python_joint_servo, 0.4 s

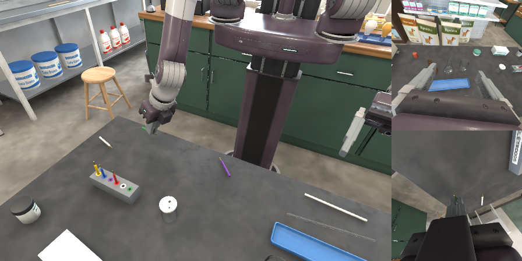R joints -4 58 13 83 -42 35 -29, 508 -243 77, 0 -38 -92, 93 -33 14, 5. L joints 25 10 60 84 -51 -41 -159, 560 294 249, 85 -17 -49, -22 -98 -4, 94. Torso joints 835. Camera 941 133 542, -68 -34 -65, -46 89 1
right.servo_j([-0.070, 1.011, 0.229, 1.446, -0.731, 0.611, -0.498])
right.gripper.move(0.005)
left.servo_j([0.434, 0.170, 1.048, 1.463, -0.898, -0.717, -2.773])
left.gripper.move(0.094)
torso.move(0.835)

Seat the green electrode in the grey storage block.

right.servo_j([-0.019, 0.906, 0.237, 1.503, -0.613, 0.425, -0.424])
right.gripper.move(0.000)
left.servo_j([0.434, 0.170, 1.048, 1.463, -0.897, -0.716, -2.773])
